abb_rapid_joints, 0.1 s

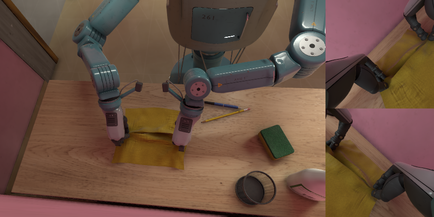R joints 52 50 -29 109 46 -79 33, 586 -301 15, 0 5 -100, 100 3 0, 4, tips 15 27 124, 21 43 123, 4 49 124. L joints 99 -5 -92 74 49 -73 79, 590 -123 15, -1 -6 -100, -99 14 0, 8, tips 15 -25 125, 21 -47 125, 4 -48 125. Torso joints 166. Camera 794 -104 717, -41 -11 -91, -9 99 -8
T_ROB_R: MoveAbsJ [52.1,50.5,-29.0,109.1,45.9,-79.3,33.2], vmax, fine, tool0;
T_ROB_R: g_MoveTo 3.6;
T_ROB_R: Set_thumb [15.4,27.0,124.4];
T_ROB_R: Set_index [20.7,42.7,122.9];
T_ROB_R: Set_middle [4.1,48.6,124.4];
T_ROB_L: MoveAbsJ [99.1,-4.9,-92.5,73.9,49.1,-72.9,78.7], vmax, fine, tool0;
T_ROB_L: g_MoveTo 7.6;
T_ROB_L: Set_thumb [14.8,-24.9,124.7];
T_ROB_L: Set_index [21.4,-46.8,124.5];
T_ROB_L: Set_middle [4.0,-48.1,124.7];
Set_torso [165.7];

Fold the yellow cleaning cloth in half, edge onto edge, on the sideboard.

T_ROB_R: MoveAbsJ [51.5,50.4,-29.2,108.8,45.4,-78.5,33.1], vmax, fine, tool0;
T_ROB_R: g_MoveTo 0.0;
T_ROB_R: Set_thumb [17.4,50.0,118.4];
T_ROB_R: Set_index [18.7,33.7,118.9];
T_ROB_R: Set_middle [4.1,43.6,122.5];
T_ROB_L: MoveAbsJ [98.6,-5.0,-92.9,73.5,48.8,-72.5,78.8], vmax, fine, tool0;
T_ROB_L: g_MoveTo 0.0;
T_ROB_L: Set_thumb [15.8,-37.8,122.7];
T_ROB_L: Set_index [20.4,-41.8,122.5];
T_ROB_L: Set_middle [4.0,-48.1,123.7];
